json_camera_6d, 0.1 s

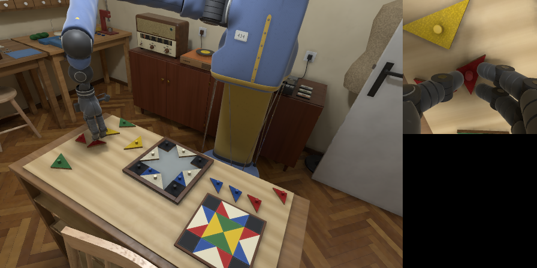R -441 -4 929, -9 79 60, 68 49 -54, 16, tips 0 -20 177, 15 19 178, -15 18 178. Base. Camera 663, 9 -79 -60
{"arm": {"position": [-0.441, -0.004, 0.929], "rotation": [0.724, -0.362, 0.588, 0.684, 0.490, -0.540], "gripper": 0.016, "thumb": [0.000, -0.020, 0.177], "index": [0.015, 0.019, 0.178], "middle": [-0.015, 0.018, 0.178]}, "base": [0.000, 0.000, 0.000]}

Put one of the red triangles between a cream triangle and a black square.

{"arm": {"position": [-0.442, -0.003, 0.929], "rotation": [0.724, -0.359, 0.589, 0.683, 0.493, -0.539], "gripper": 0.016, "thumb": [0.000, -0.020, 0.177], "index": [0.015, 0.019, 0.178], "middle": [-0.015, 0.018, 0.178]}, "base": [0.000, 0.000, -0.001]}
